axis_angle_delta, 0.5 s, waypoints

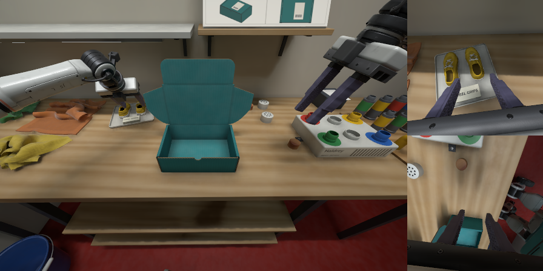R 512 -218 1002, -4 31 -95, -99 -14 0, 50. L 674 406 889, 58 20 -79, 33 -95 0, 70. Base. Head 8 42. Camera 153 12 1210, 74 10 -67, 14 -99 0

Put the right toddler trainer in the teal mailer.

right position: 0.0 0.0 -0.1; rotation: 0.51 0.69 -0.51 0.1
left position: 2.9 0.5 -0.9; rotation: 0.04 -0.40 0.91 4.1
base: 0.0 0.0 0.0
